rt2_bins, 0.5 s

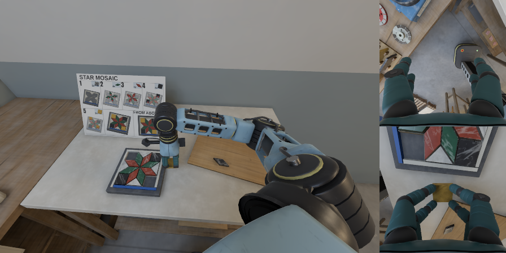R 415 -212 937, 0 0 -100, 80 -60 0, 23, tips 18 -20 130, 19 20 130, -19 19 130, -19 -20 130. L 353 441 1158, 0 0 -100, 0 -100 0, 112, tips 19 66 131, 19 -66 131, -19 -66 131, -19 66 131. Base. Head -40 44. Camera 116 -52 1443, 55 -46 -70, -64 -77 0

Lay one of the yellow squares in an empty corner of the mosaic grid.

0 132 190 121 127 129 112 236 128 128 128 128 128 128 128 128 128 128 128 128 128 129 128 128 128 128 0 128 128 128 128 128 128 128 128 128 128 128 128 128 128 128 128 128
